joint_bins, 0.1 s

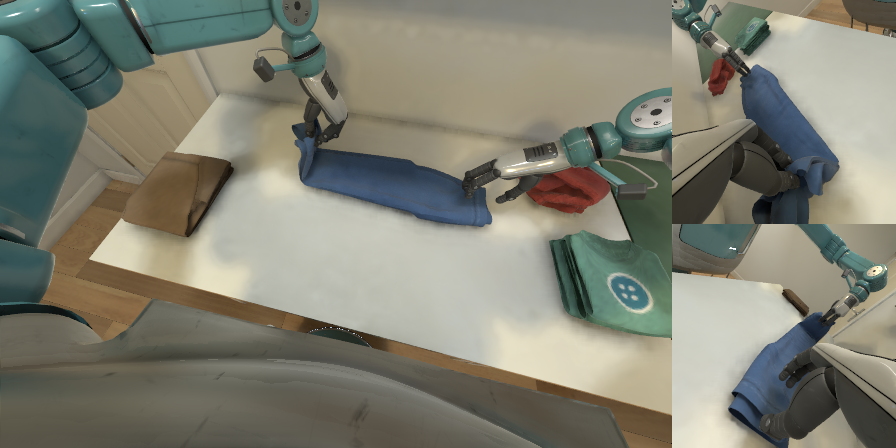R joints 91 58 -85 89 121 -65 -69, 519 -243 57, 0 7 -100, 0 100 7, 52, tips 15 13 124, 21 81 125, 4 80 125. L joints 107 29 -95 81 104 -75 -41, 560 140 103, 0 37 -93, 0 93 37, 1, tips 15 -35 126, 21 -51 126, 3 -52 125. Torso joints 199. Base. Head 12 62. Camera 178 13 453, 46 10 -88, 21 -98 0

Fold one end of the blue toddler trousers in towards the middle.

128 128 128 128 128 128 128 139 128 128 128 128 128 128 128 128 128 129 120 125 125 125 125 133 0 128 128 128 128 128 128 128 128 128 128 128 128 128 128 128
